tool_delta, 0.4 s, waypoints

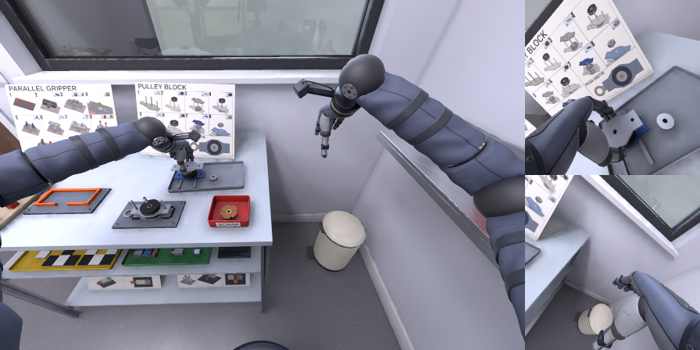R 172 287 470, 0 100 0, 11 0 99, 96, tips 15 -12 123, 21 106 124, 4 106 125, -13 107 122, -28 104 102. L -276 427 534, 0 100 0, 5 0 -100, 53, tips 15 -12 125, 24 -80 125, 6 -80 125, -10 -40 60, -21 -39 54. Base. Camera 490, 0 66 75, 100 0 0

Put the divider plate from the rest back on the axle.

R500500500 L500500494500500500485t501481497i499509499m500509498r500499497l500499497
